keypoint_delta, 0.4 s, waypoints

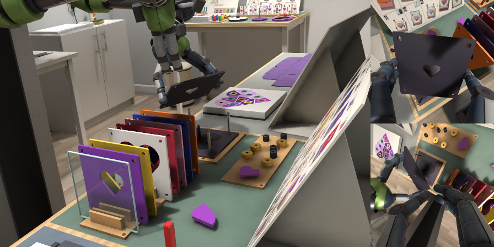R -41 180 811, 11 94 33, 2 33 -94, 6, tips 0 -12 145, 12 11 147, -12 11 147. L -12 267 912, 33 79 -52, -89 7 -45, 125, tips 0 70 145, 12 -72 146, -12 -72 146. Base. Camera 414, -3 36 93, 100 8 0

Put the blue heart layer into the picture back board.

R486521506494521443474509435t500500500i500500500m500501500 L523506468508532550429554608t500464504i500531505m500531505 B500500500
